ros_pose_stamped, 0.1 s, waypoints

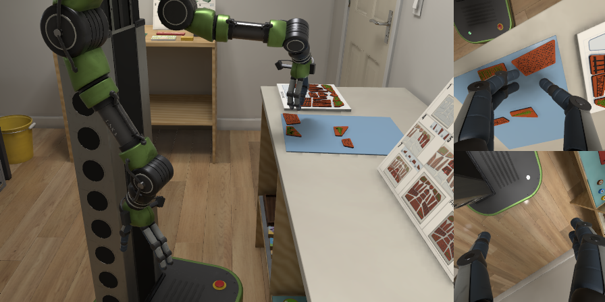R 57 -219 650, 12 -9 -99, 94 -32 14, 126, tips 0 -75 146, 12 74 147, -12 74 147. L 352 340 891, -1 1 -100, 26 97 0, 32, tips 0 25 146, 12 -24 147, -12 -24 147. Base. Camera 477 -991 1347, -24 87 -43, 96 27 1
right_pose: {position: {x: 0.0572, y: -0.2187, z: 0.6504}, orientation: {x: 0.811, y: 0.580, z: 0.022, w: 0.071}}
right_gripper: {position: 0.1261}
right_thumb: {thumb_x: 0.0000, thumb_y: -0.0749, thumb_z: 0.1456}
right_index: {index_x: 0.0115, index_y: 0.0737, index_z: 0.1467}
right_middle: {middle_x: -0.0115, middle_y: 0.0737, middle_z: 0.1467}
left_pose: {position: {x: 0.3522, y: 0.3397, z: 0.8906}, orientation: {x: -0.130, y: -0.992, z: -0.002, w: 0.005}}
left_gripper: {position: 0.0321}
left_thumb: {thumb_x: 0.0000, thumb_y: 0.0252, thumb_z: 0.1456}
left_index: {index_x: 0.0115, index_y: -0.0243, index_z: 0.1471}
left_middle: {middle_x: -0.0115, middle_y: -0.0238, middle_z: 0.1467}
base: {forward: 0.0000, left: 0.0000, turn_left: 0.000}

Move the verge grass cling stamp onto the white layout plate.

right_pose: {position: {x: 0.0574, y: -0.2182, z: 0.6505}, orientation: {x: 0.811, y: 0.580, z: 0.022, w: 0.070}}
right_index: {index_x: 0.0115, index_y: 0.0736, index_z: 0.1468}
right_middle: {middle_x: -0.0115, middle_y: 0.0736, middle_z: 0.1468}
left_pose: {position: {x: 0.3465, y: 0.2729, z: 0.8906}, orientation: {x: -0.484, y: -0.875, z: -0.001, w: -0.002}}
left_gripper: {position: 0.0330}
left_thumb: {thumb_x: 0.0000, thumb_y: 0.0250, thumb_z: 0.1455}
left_index: {index_x: 0.0115, index_y: -0.0252, index_z: 0.1464}
left_middle: {middle_x: -0.0115, middle_y: -0.0237, middle_z: 0.1468}
base: {forward: 0.0001, left: 0.0004, turn_left: 0.000}
